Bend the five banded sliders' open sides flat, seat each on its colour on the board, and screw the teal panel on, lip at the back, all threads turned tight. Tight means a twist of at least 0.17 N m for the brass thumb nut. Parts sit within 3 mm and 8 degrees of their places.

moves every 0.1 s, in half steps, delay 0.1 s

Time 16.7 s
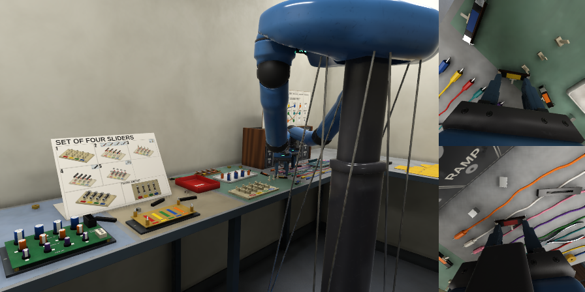C509 R614600675500600501593500536042e633539597 L591599627501600501401501517044e566542551

R502530499 L498530499
R502528501 L498534499
R502528499 L496534499
R502530499 L496530499
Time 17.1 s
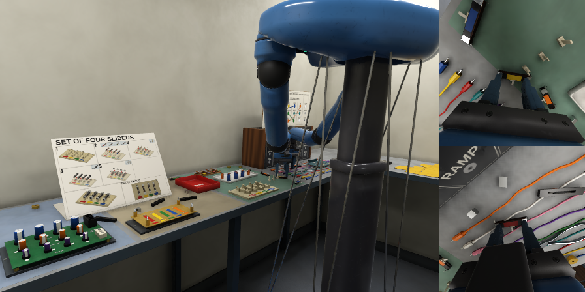C509 R614600675500600502593500536041e633539597 L592600627500600501401500517044e566541552

hold
R502526499 L496526499
R502504499 L496504499
R502478499496500499537 L496478499498500501535
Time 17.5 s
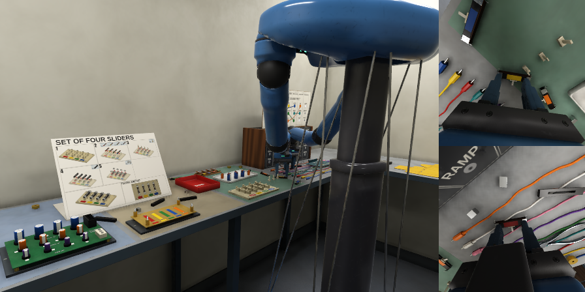C509 R614600675500600501593500536041e633539597 L591600626500600500401500517045e566542551

R500462500 L498462501
R501462498 L501462498
R499476496 L501478496
L501492498
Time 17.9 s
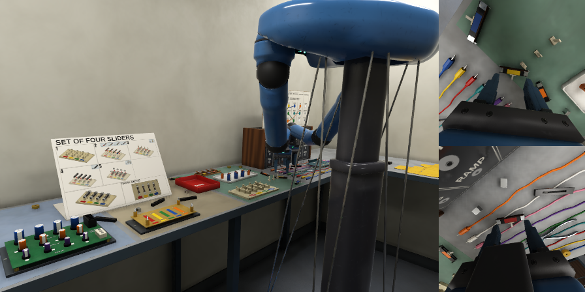C509 R614593674500600500593500536074e633539597 L591593626500600500401500517075e566542551

R500500500
hold
hold
hold
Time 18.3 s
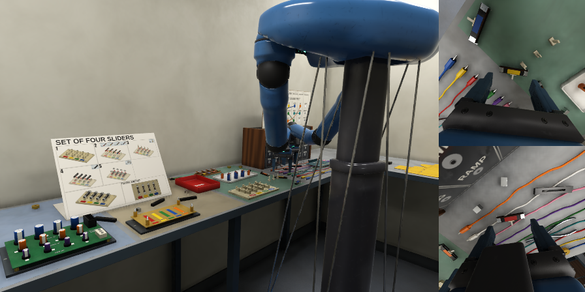C509 R614594675500600500593500536078e633539597 L591594627500600500401500517079e566542551

hold
hold
hold
L501500498
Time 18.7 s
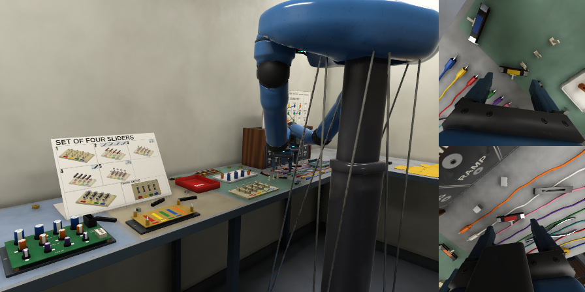C509 R614594675500600500593500536078e633539597 L591594627500600500401500517079e566542551

hold
hold
hold
R490460491500512500476 L484462497500498500475
R475428480500524500500 L464428493500496500500
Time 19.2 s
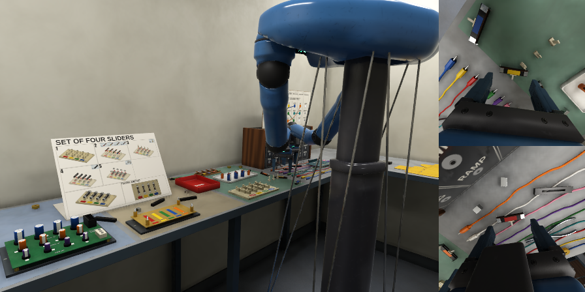C509 R614593674500600500594500534078e632539597 L591593626500600500401500517079e565542551

R453446461500542500500 L433444488501492498500
R436478443500560500500 L405480482501488498500
R427494438500568500500 L393496480504486499500
R426500440500568500500 L392500484508486500500
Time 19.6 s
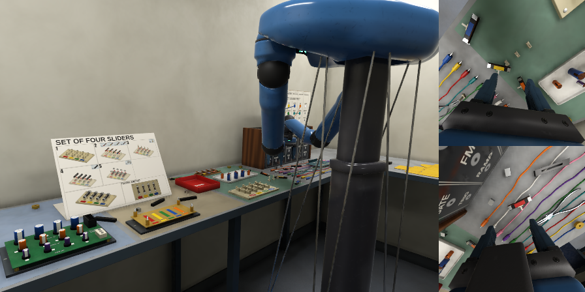C509 R601583663500600501600500491053e627543590 L571583623501600502400501508054e557547547

R428502441499568502500 L394500484508488500500
R431500439501568504500 L396500483508488500500
R430500441503568505500 L396500483506488502500
R430502441503568503500 L395500483503486503500
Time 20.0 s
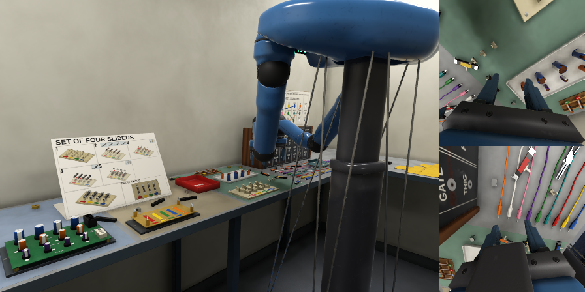C509 R585583650499600502582502443054e622547582 L548583620501600508400501499054e547552540

R433510444498564501500 L395500481503486503500
R442524451494556498500 L395500483501488502500
R464544468494536498500 L395500483499488502500
R487556488498514499500 L395500481499486502500
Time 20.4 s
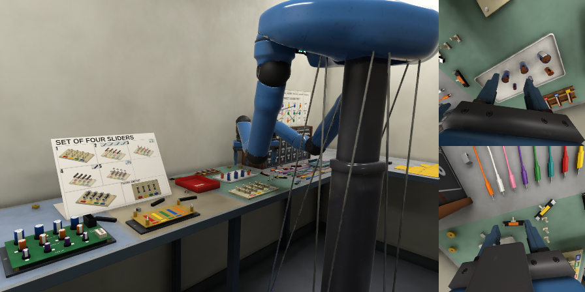C509 R573587640500600501555500416054e618549577 L527583616499600509400500490054e539553537

R499538498500504500500 L397500481498486501500
R501512498 L397500481496486501500
L395498481496488501500
L396498479494488498500
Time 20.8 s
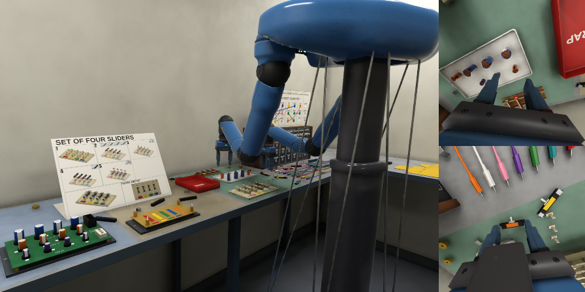C509 R572594640501600500551500414054e618549576 L503583612498600507402499480054e530551538

L396500479492486498500
L396500479492486498500
L398498479494488498500
R502500501 L397498481496488499500
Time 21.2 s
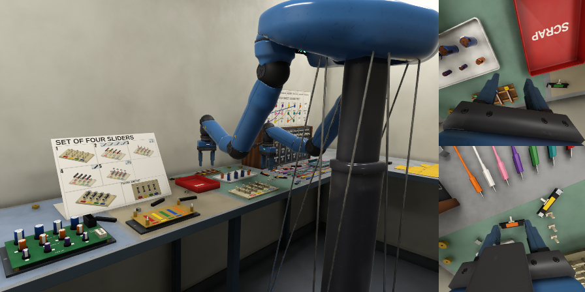C509 R572594640501600500552500414054e618549576 L477583607500600501405500469054e518545541

L395498481498488499500
L397500481499486502500
L403510483501488502500
L415522485502490501500
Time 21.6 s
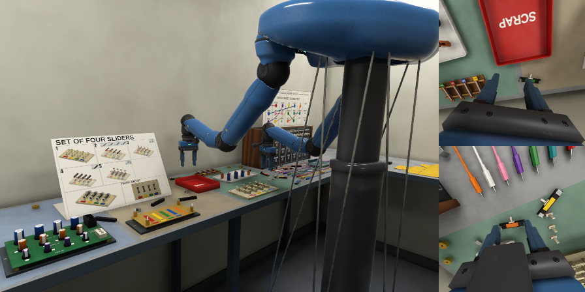C509 R572594640501600500552500414054e618549576 L454584603500600500408500460054e506538543

L447542490500494500500
L480556496499496502500
L498538499
L502512501
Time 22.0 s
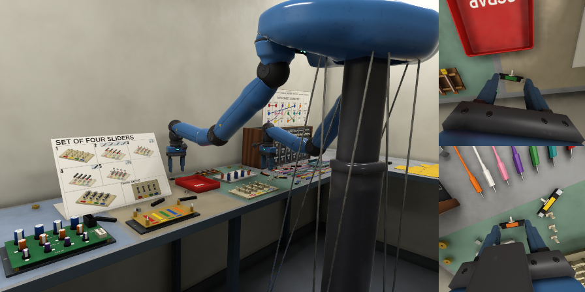C509 R572594640501600500552500414054e618549576 L447593601501600500410500457054e502535543

hold
hold
R498516499499500502500 L499514502500502500500
R498530501499500502497 L499530502500502500497
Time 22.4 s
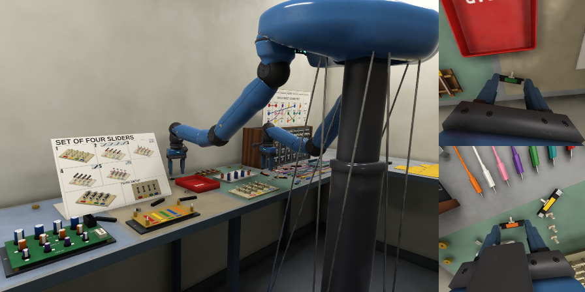C509 R572594640500600500552500414054e619549576 L447594602500600500410500457054e501534544

R499528502 L499528502
R499520502 L501520502
R502516501500500500497 L502514501500500500495
R502522499500500500494 L502520501
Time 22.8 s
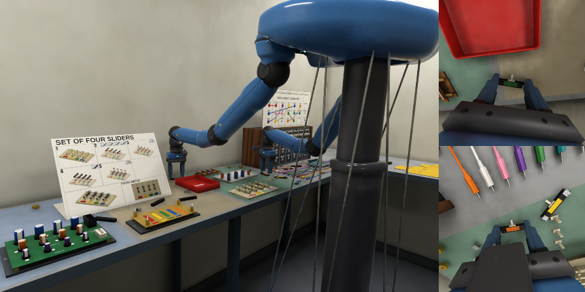C509 R572599640500600500552500414048e619549576 L447599602500600501409500458048e501533544

R500524500 L498524499498500499497
R500528500500500500497 L500526500498500499494
R500530500 L500528500
R500528500499500498500 L502528501
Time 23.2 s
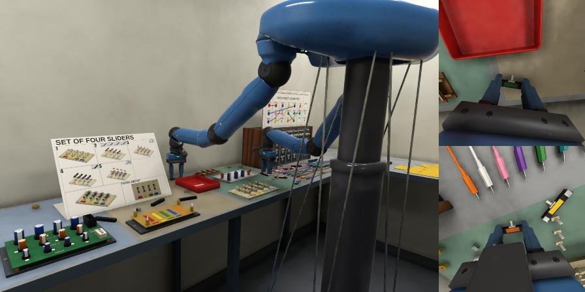C509 R572600640498600500552501414041e619550576 L446600602499600501410500457041e501533544

R500528500 L502528501
R502530501 L502530501
R502532501
R502526501 L502526499
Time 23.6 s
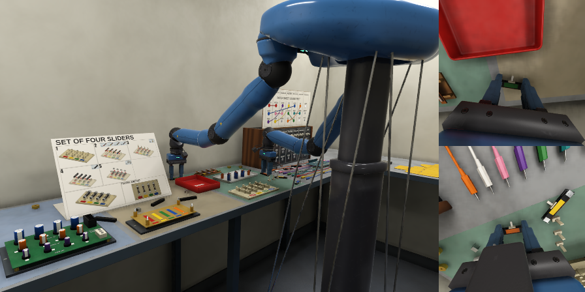C509 R572600640498600500552501414041e619549576 L446600602499600502409500457041e501533545

R502504501 L502502499
R500478500499500498537 L502480499497500497537
R499462502 L499476502
R502462499 L501484498
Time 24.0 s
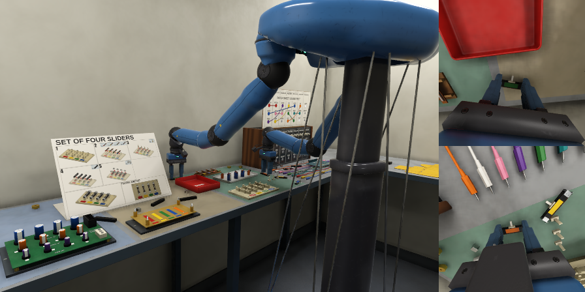C509 R572597640499600499552499414042e619550576 L446598603500600501409500458042e501535544

R504478495
L503496497
hold
hold
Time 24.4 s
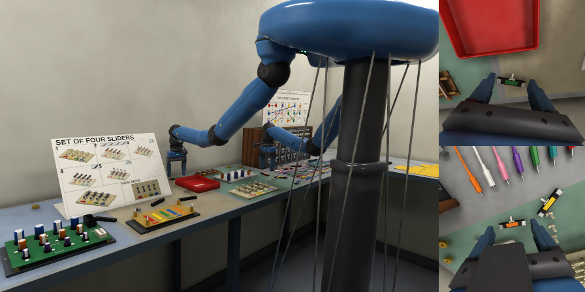C509 R572593639499600500552500414078e618549576 L447597602500600500409500457078e501534544

R499502502
hold
hold
hold
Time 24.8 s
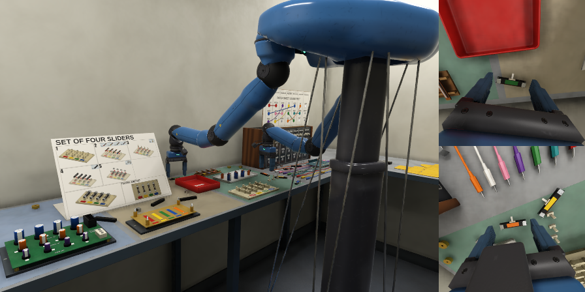C509 R572594640500600499552500414078e618549576 L447597602500600500409500457078e501534544

hold
L498510499
L498520499
L500524500498500499500
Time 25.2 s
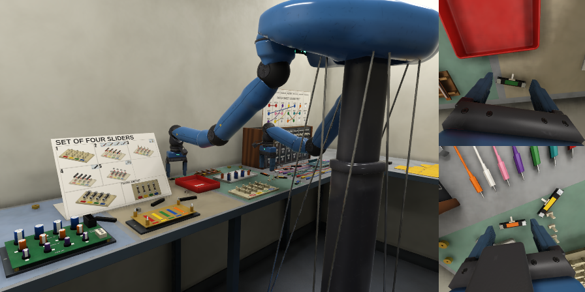C509 R572594640500600499552500414078e618549576 L446598602500600500409500457078e501534544

L500522500
L500512500
hold
hold
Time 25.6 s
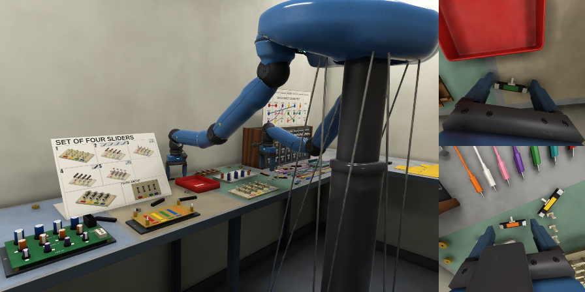C509 R572594640500600499552500414078e618549576 L446602602500600500409500458078e501533545

L500500500500500500460
L500500500500500500460
L500498500500500500460
L501498498500500500460
